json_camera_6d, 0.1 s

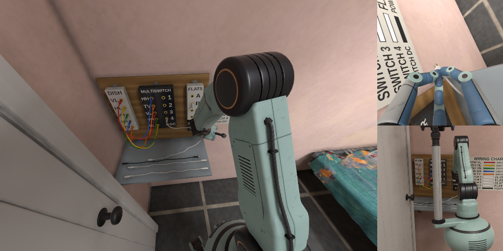R 153 49 787, 43 17 89, -69 70 20, 0, tips 0 -3 144, 8 3 146, -10 2 145. Base. Head -25 43. Camera 1544, 0 -73 -69
{"arm": {"position": [0.153, 0.049, 0.787], "rotation": [0.583, 0.698, -0.416, -0.690, 0.696, 0.200], "gripper": 0.000, "thumb": [0.000, -0.003, 0.144], "index": [0.008, 0.003, 0.146], "middle": [-0.010, 0.002, 0.145]}, "base": [0.000, 0.000, 0.000], "head": [-0.434, 0.759]}

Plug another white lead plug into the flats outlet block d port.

{"arm": {"position": [0.175, 0.002, 0.791], "rotation": [0.597, 0.715, -0.364, -0.698, 0.686, 0.204], "gripper": 0.037, "thumb": [0.000, 0.021, 0.126], "index": [-0.027, -0.015, 0.112], "middle": [0.024, -0.014, 0.114]}, "base": [0.000, 0.000, 0.000], "head": [-0.434, 0.759]}
